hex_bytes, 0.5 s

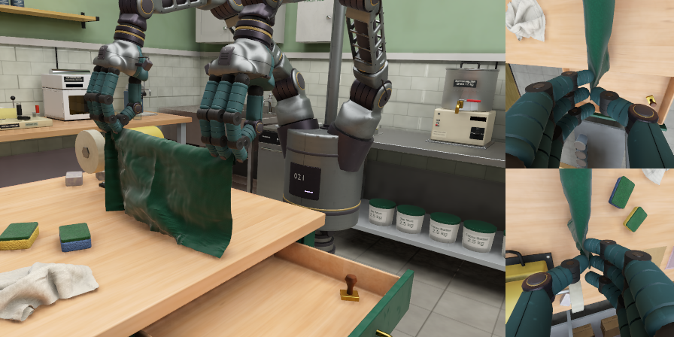R -403 166 1154, -18 96 -22, -60 -29 -75, 0, tips 0 -16 232, 37 2 233, 0 12 237, -37 2 233. L -44 170 869, -17 96 -23, 60 28 75, 0, tips 0 15 231, 37 -5 233, 0 -13 235, -37 -1 233. Camera 1308, 1 24 97, 100 -4 0

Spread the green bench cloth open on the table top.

80833EA5F95E807807FF8800800800800800800800800800800800800803CBAA5F6A68097FCFFF800800800800800800800800800800800800
